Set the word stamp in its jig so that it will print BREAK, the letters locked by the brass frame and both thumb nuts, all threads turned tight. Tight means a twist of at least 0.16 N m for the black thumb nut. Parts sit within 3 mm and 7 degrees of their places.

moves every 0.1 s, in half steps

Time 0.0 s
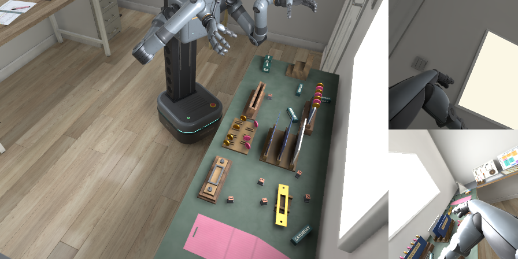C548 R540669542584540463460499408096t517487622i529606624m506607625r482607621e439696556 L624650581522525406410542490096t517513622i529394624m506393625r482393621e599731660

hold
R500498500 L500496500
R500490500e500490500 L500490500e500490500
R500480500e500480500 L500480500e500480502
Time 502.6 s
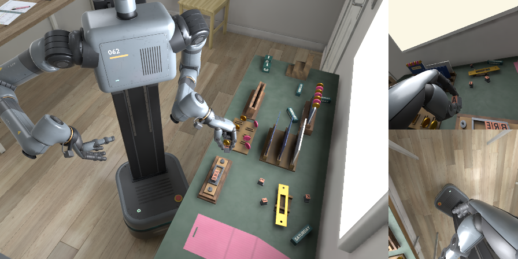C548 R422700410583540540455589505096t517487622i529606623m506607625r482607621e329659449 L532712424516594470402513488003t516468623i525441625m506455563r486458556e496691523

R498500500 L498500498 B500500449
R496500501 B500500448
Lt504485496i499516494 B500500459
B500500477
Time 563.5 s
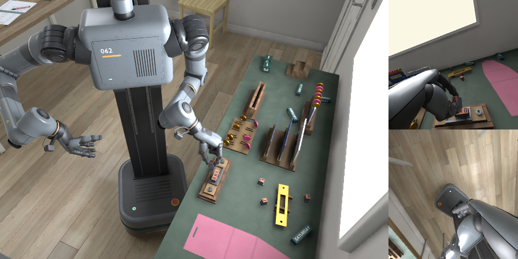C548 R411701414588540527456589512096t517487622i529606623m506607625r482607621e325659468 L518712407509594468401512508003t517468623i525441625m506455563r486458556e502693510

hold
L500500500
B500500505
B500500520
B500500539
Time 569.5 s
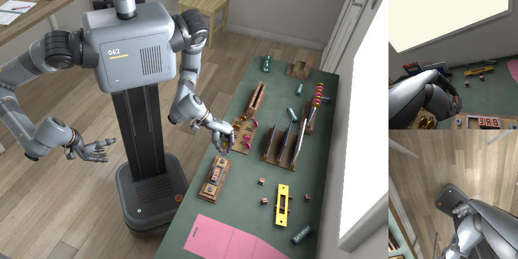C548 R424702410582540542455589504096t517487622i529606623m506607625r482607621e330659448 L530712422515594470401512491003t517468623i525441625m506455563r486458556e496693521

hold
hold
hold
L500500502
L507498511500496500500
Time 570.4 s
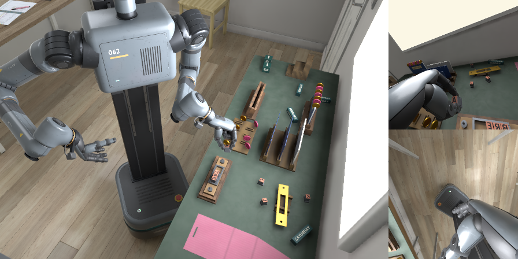C548 R424702410582540542455589504096t517487622i529606623m506607625r482607621e330659448 L533712427516594471402512485003t517468623i525441625m506455563r486458556e495691524

hold
L500500500
hold
B500500498
B500500488
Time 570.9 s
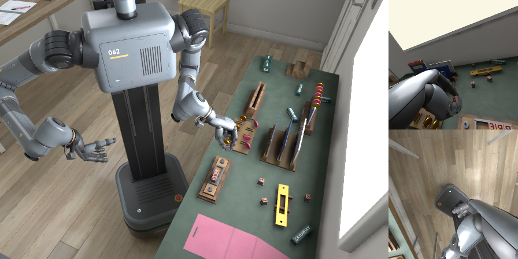C548 R424702410582540541455589504096t517487622i529606623m506607625r482607621e330659448 L533712427516594471402512485003t517468623i525441625m506455563r486458556e495691524

B500500471
R498500500 B500500454
L498500498 B500500448
B500500454
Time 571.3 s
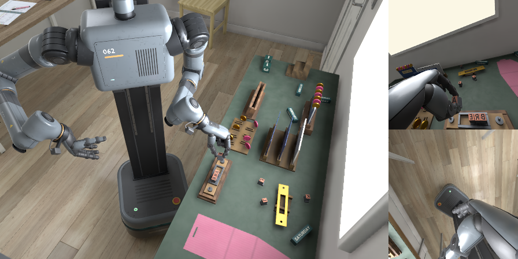C548 R414702413587540530456589510096t517487622i529606623m506607625r482607621e326659461 L525712415512594469401512499003t517468623i525441625m506455563r486458556e499691517

B500500469
B500500488
R504500499 L504500501
hold
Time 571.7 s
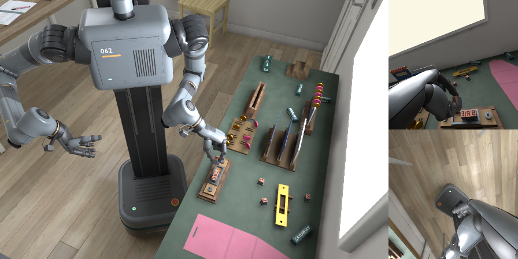C548 R411702414588540527456589512096t517487622i529606623m506607625r482607621e325659468 L522712412511594469401512502003t517468623i525441625m506455563r486458556e501691514

hold
hold
hold
hold
L500500498
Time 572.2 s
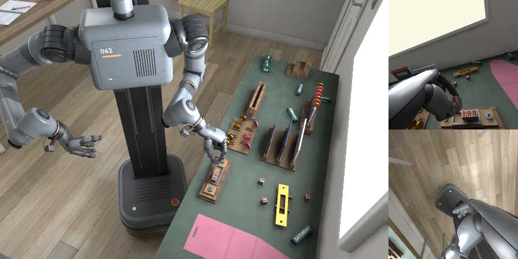C548 R411702414588540527456589512096t517487622i529606623m506607625r482607621e325659467 L522712412511594469401512502003t517468623i525441625m506455563r486458556e501691514

L492498492500504500500
L484496483500506500500
L481498480500506500500
L481502480500506500500
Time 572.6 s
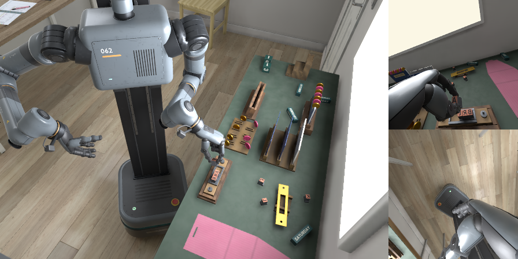C548 R411702414588540527456589512096t517487622i529606623m506607625r482607621e325659467 L520711409510594469401512506003t517468623i525441625m506455563r486458556e501692512

L489504488500506500500
L497502497
hold
Lt502484496
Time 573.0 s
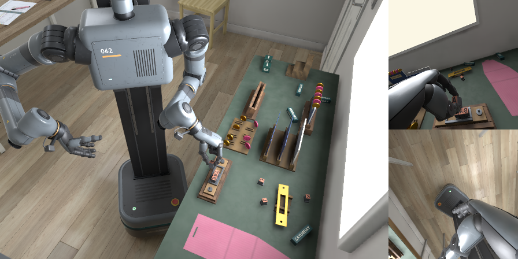C548 R411702414588540527456589512096t517487622i529606623m506607625r482607621e325659467 L518712407509594468401512508003t517468623i525441625m506455563r486458556e501693510

B500500502
B500500511
B500500529
R502500500 B500500546
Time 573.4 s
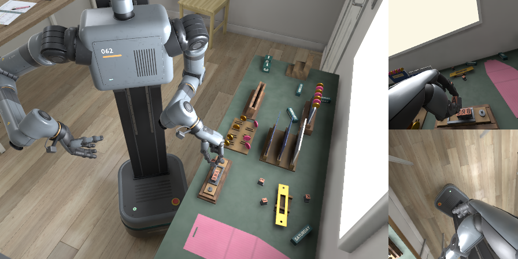C548 R413702413587540530456589510096t517487622i529606623m506607625r482607621e326659463 L520712410510594469401513505003t515468624i525441625m506455563r486458556e500693513

L502500502 B500500553
B500500547
Lt505485495 B500500533
B500500514
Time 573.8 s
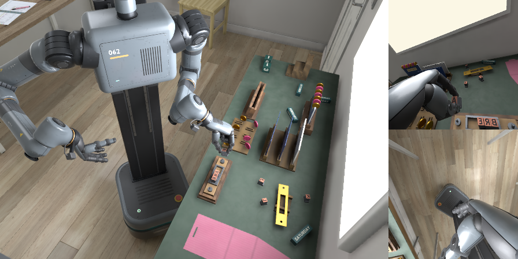C548 R425702410582540542455589504096t517487622i529606623m506607625r482607621e330660447 L531712422514594470401512491003t515468624i525441625m506455563r486458556e496693521

L498500498
L498500498
hold
hold
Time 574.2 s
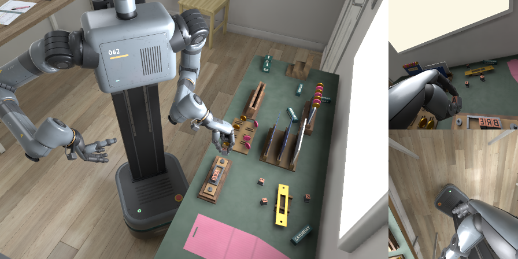C548 R424702410582540542455589504096t517487622i529606623m506607625r482607621e330659447 L530712422515594470401512491003t516468624i525441625m506455563r486458556e495693521

hold
hold
L506498509500496500500
L513496520500494500500
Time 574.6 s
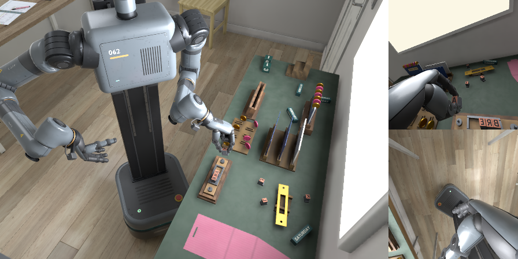C548 R424702410582540542455589504096t517487622i529606623m506607625r482607621e330660447 L531712423515594471401512490003t516468624i525441625m506455563r486458556e495693521

L516498525500494500500
L514502524500492498500
L509502514
L503502503
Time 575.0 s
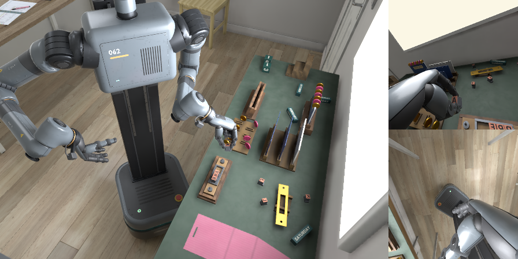C548 R424702410582540542455589504096t517487622i529606623m506607625r482607621e330660447 L534712428517594471402513485003t516468624i525441625m506455563r486458556e494691524

hold
hold
B500500499
B500500489
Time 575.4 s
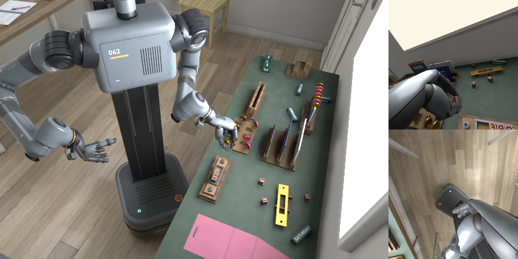C548 R424702410582540542455589504096t517487622i529606623m506607625r482607621e330660447 L534712427517594471402513485003t516468624i525441625m506455563r486458556e494691525

B500500471
R498500500 B500500453
L498498498 B500500447
B500500453
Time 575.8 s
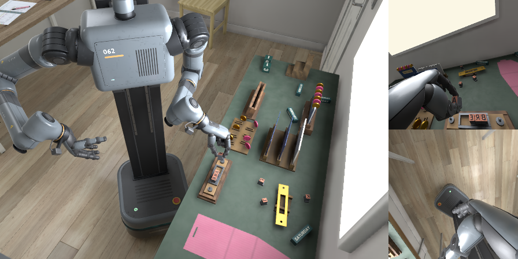C548 R414702413587540530456589510096t517487622i529606623m506607625r482607621e326659461 L525712415513594469401513498003t516468624i525441625m506455563r486458556e499691518

B500500468
hold
R504500499 L504502501
hold
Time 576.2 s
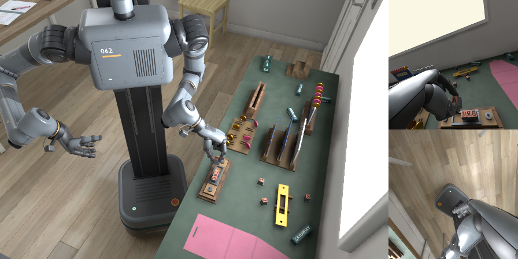C548 R411702414588540527456589512096t517487622i529606623m506607625r482607621e325659468 L522712412512594469401513502003t516468624i525441625m506455563r486458556e501691514

L500500500
hold
hold
hold
L500500498
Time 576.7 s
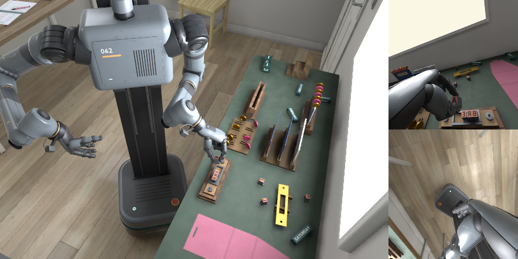C548 R412702414588540527456589512096t517487622i529606623m506607625r482607621e325660467 L522712412512594469401513502003t516468624i525441625m506455563r486458556e500691515

L492498492500504502500
L484496483500506502500
L481498478500508502500e515510478
L481502480500508500500e520508481
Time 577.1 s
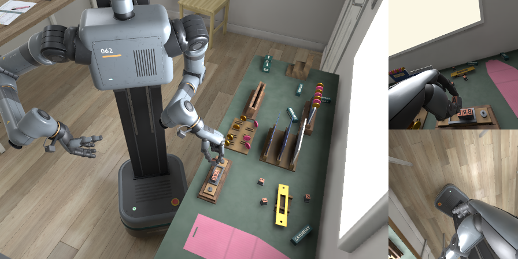C548 R412702414588540527456589512096t517487622i529606623m506607625r482607621e325660467 L519711409509594468401512506003t516468624i525441625m506455563r486458556e502692512

L489502488
hold
L500500500
hold
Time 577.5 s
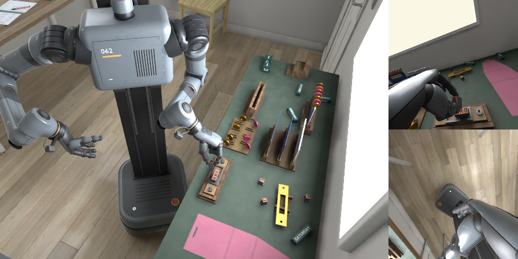C548 R412702414588540527456589512096t517487622i529606623m506607625r482607621e325660467 L518712408509594468401512508003t516468624i525441625m506455563r486458556e503693510

B500500502
Lt505484495i499516494 B500500512
B500500529
R502500500 L502500502 B500500546
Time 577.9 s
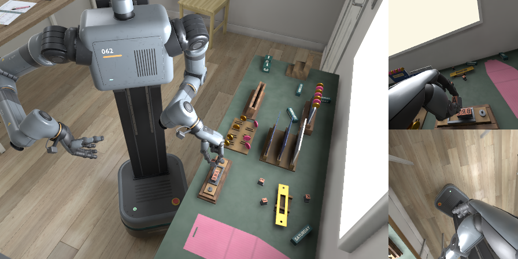C548 R414702413587540530456589510096t517487622i529606623m506607625r482607621e326660463 L521712410510594469401512504003t517468624i525441625m506455563r486458556e502693512

B500500553
B500500547
B500500532
hold
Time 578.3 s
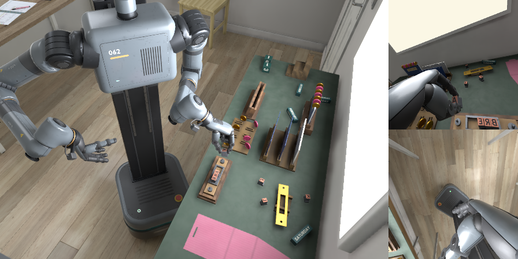C548 R425702409581540542455589504096t517487622i529606623m506607625r482607621e330660447 L531712422514594470401512491003t517468624i525441625m506455563r486458556e497693521

R496500501 L496498499
hold
hold
hold
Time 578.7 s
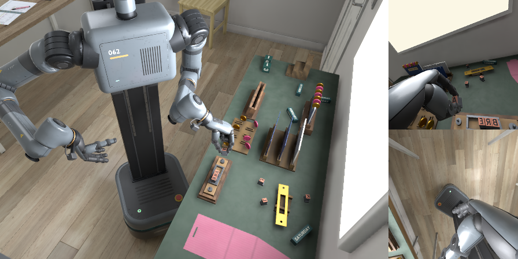C548 R424702410582540542455589504096t517487622i529606623m506607625r482607621e330660447 L530712422515594470401512491003t517468624i525441625m506455563r486458556e497693521

hold
hold
L500500502
L507498511500496500500
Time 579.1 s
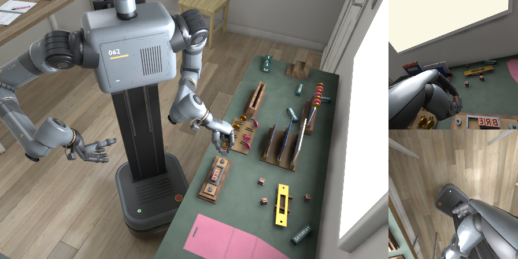C548 R424702410582540542455589504096t517487622i529606623m506607625r482607621e330660447 L530712422515594470401512490003t517468624i525441625m506455563r486458556e497693521

L513496520500494500500
L516500523500492500500
L516504523500492500500
L509502514
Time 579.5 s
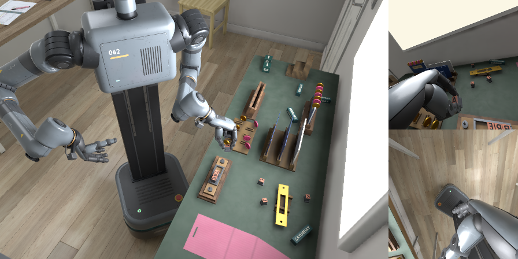C548 R424702410582540542455589504096t517487622i529606623m506607625r482607621e330660447 L534712427516594471402512485003t517468624i525441625m506455563r486458556e496691524

hold
hold
hold
B500500494
B500500480
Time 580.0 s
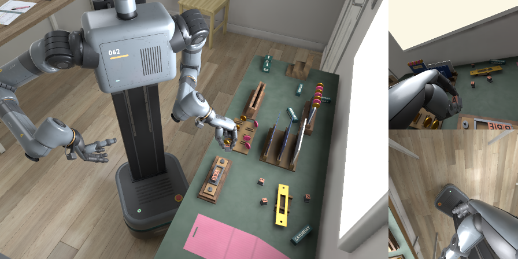C548 R424702410582540541455589504096t517487622i529606623m506607625r482607621e330660447 L533712426516594471402512486003t517468624i525441625m506455563r486458556e496691524

B500500462
R498500500 L498500498 B500500449
R496500501 B500500448
B500500459
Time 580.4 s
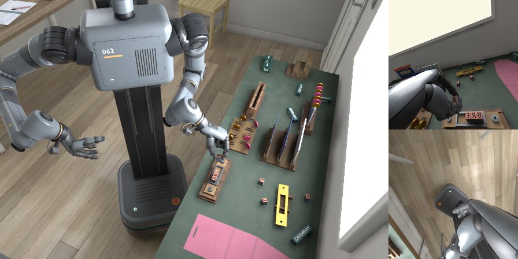C548 R412702413587540529456589511096t517487622i529606623m506607625r482607621e326659463 L523712413512594469401512500003t517468624i525441625m506455563r486458556e501691516

B500500478
R504500499 L502500502
hold
Lt503484495
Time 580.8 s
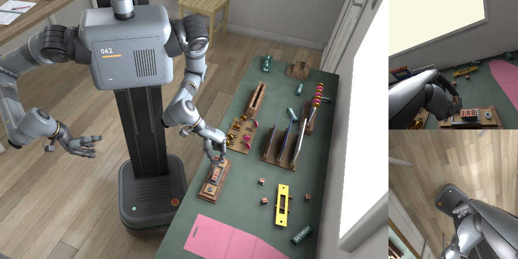C548 R411702414588540527456589512096t517487622i529606623m506607625r482607621e325660468 L522712412511594469401512502003t517468624i525441625m506455563r486458556e502691514

hold
hold
hold
hold
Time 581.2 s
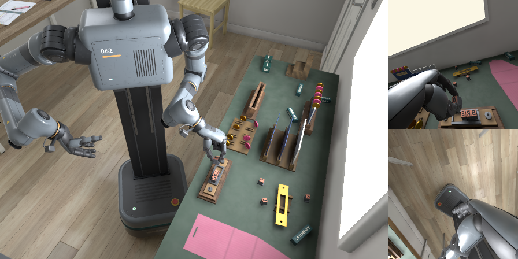C548 R411702414588540527456589512096t517487622i529606623m506607625r482607621e325660467 L522712412511594469401512502003t517468624i525441625m506455563r486458556e502691514

L492498492500504500500
L484496483502506500500
L481500480500506500500
L481502480498508500500
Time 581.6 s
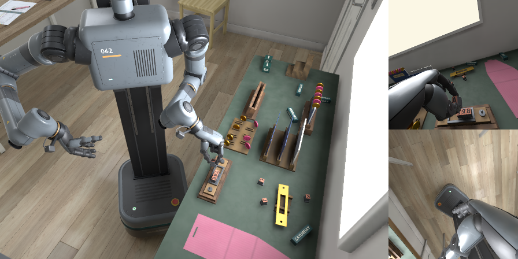C548 R411702414588540527456589512096t517487622i529606623m506607625r482607621e325660467 L519712408510594468401512506003t517468624i525441625m506455563r486458556e502692511

L489502488
hold
hold
B500500501
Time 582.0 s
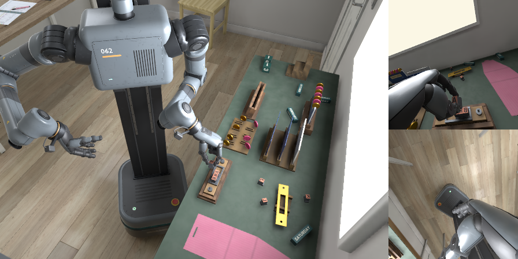C548 R411702414588540527456589512096t517487622i529606623m506607625r482607621e325660467 L518712408509594468401512508003t517468624i525441625m506455563r486458556e502693510

B500500511
B500500529
R502500500 B500500546
B500500553
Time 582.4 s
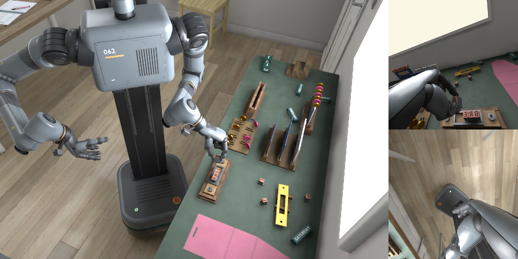C548 R418702411585540535455589507096t517487622i529606623m506607625r482607621e327660459 L525712415512594469401512498003t517468624i525441625m506455563r486458556e500693515

B500500547
B500500532
hold
hold
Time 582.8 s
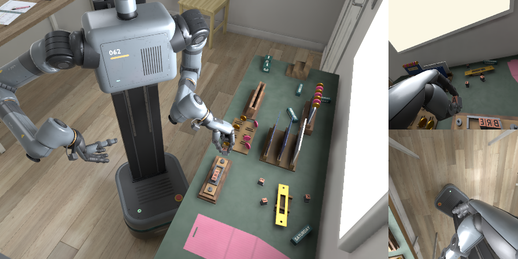C548 R425702409581540542455589504096t517487622i529606623m506607625r482607621e330660447 L530712422515594470401512490003t517468624i525441625m506455563r486458556e496693521

hold
hold
hold
hold
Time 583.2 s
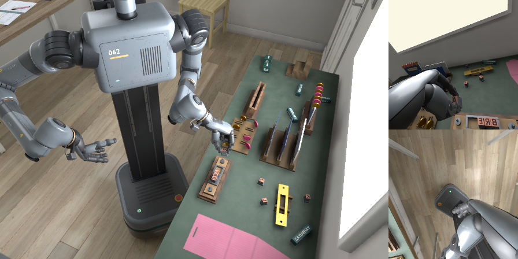C548 R424702410582540542455589504096t517487622i529606623m506607625r482607621e330660447 L530712422514594470401512491003t517468624i525441625m506455563r486458556e497693521

hold
L500500502
L507498511500496500500
L513496520502494502500
L516498523502492500500
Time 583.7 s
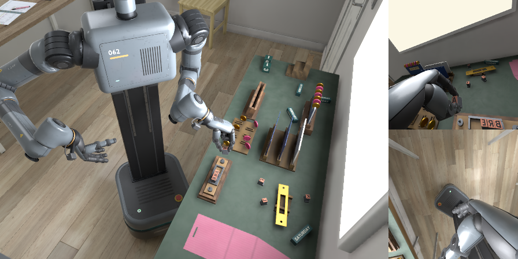C548 R424702410582540542455589504096t517487622i529606623m506607625r482607621e330660447 L531711424515595471401512489003t517468624i525441625m506455563r486458556e496692522

L516502523500492498500
L509502514
hold
hold
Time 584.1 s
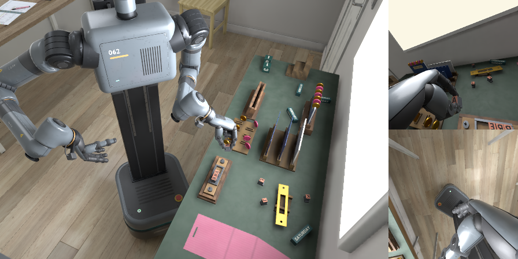C548 R424702410582540542455589504096t517487622i529606623m506607625r482607621e330660447 L534712427517594471402513485003t517468624i525441625m506455563r486458556e496691524

L500500500
B500500498
B500500488
B500500471
R498500500 L500500498 B500500454
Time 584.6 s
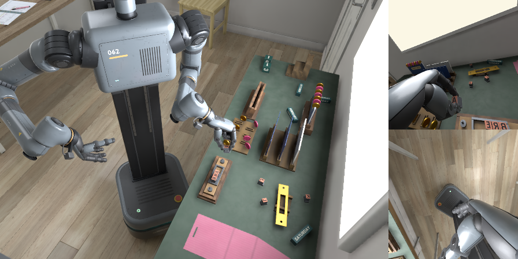C548 R422702410583540539455589506096t517487622i529606623m506607625r482607621e328660451 L532712424515594471401513489003t517468624i525441625m506455563r486458556e497691522

B500500448
B500500453
B500500468
hold
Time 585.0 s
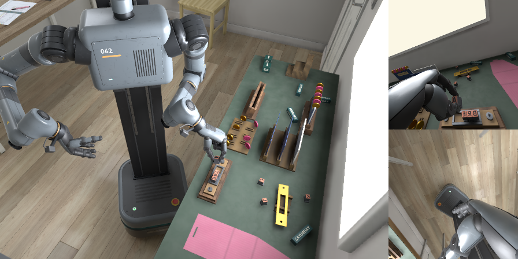C548 R411702414588540527456589512096t517487622i529606623m506607625r482607621e325659468 L522712412511594469401513503003t517468624i525441625m506455563r486458556e502691514

R504500499 L502500502
hold
hold
hold
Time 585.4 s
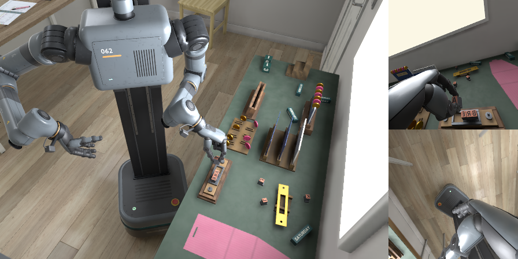C548 R412702414588540527456589512096t517487622i529606623m506607625r482607621e325660467 L522712412511594469401513502003t517468624i525441625m506455563r486458556e502691514

hold
hold
L500500498
L492498492500504500500
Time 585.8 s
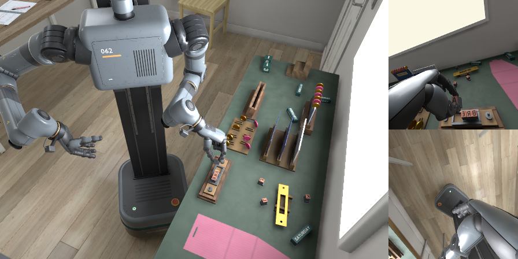C548 R412702414588540527456589512096t517487622i529606623m506607625r482607621e325660467 L522712412511594469401513503003t517468624i525441625m506455563r486458556e502691514

L484496483500506502500
L481500480500508502500
L481504480500508500500
L489502488
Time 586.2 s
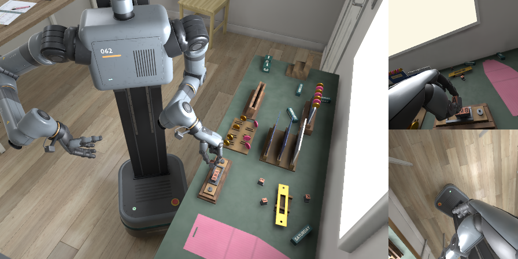C548 R411702413588540527456589512096t517487622i529606623m506607625r482607621e325660467 L518712408509594468401512508003t517468624i525441625m506455563r486458556e501693511

L497500497
L500500500498500500500
hold
hold
B500500502
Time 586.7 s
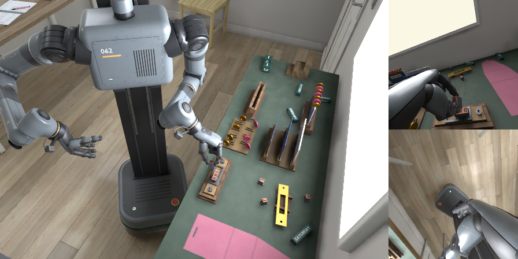C548 R411702414588540527456589512096t517487622i529606623m506607625r482607621e325660467 L518712407509594468401512508003t517468624i525441625m506455563r486458556e501693511

B500500512
B500500529
R502500500 L502500502 B500500546
B500500553
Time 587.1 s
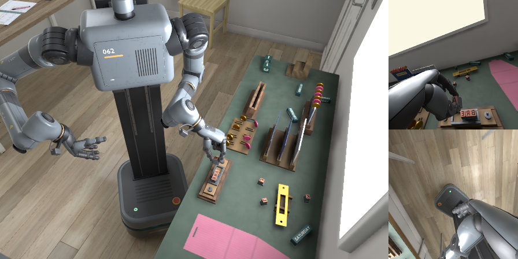C548 R417702412585540534455589508096t517487622i529606623m506607625r482607621e327660458 L523712414512594469401512500003t517468624i525441625m506455563r486458556e499693515

B500500547
B500500531
B500500512
R496500501 L498498498
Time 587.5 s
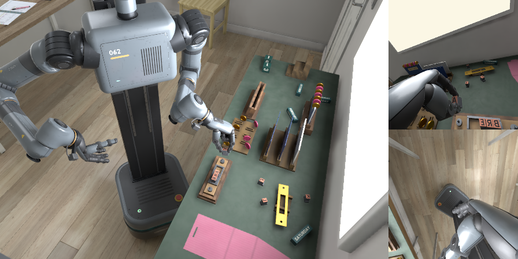C548 R425702409581540542455589504096t517487622i529606623m506607625r482607621e330660446 L531712423515594470401512490003t517468624i525441625m506455563r486458556e496693521

hold
hold
hold
hold
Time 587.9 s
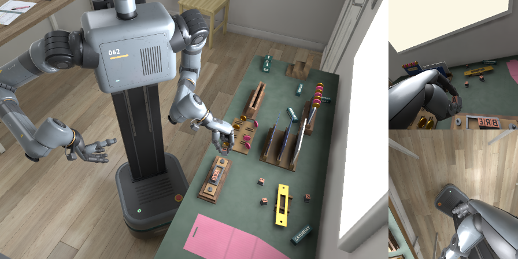C548 R424702409582540542455589504096t517487622i529606623m506607625r482607621e330660447 L530712422515594470401512491003t517468624i525441625m506455563r486458556e496693521

hold
L507498511500496500500
L513496520502494500500
L516500523502492500500
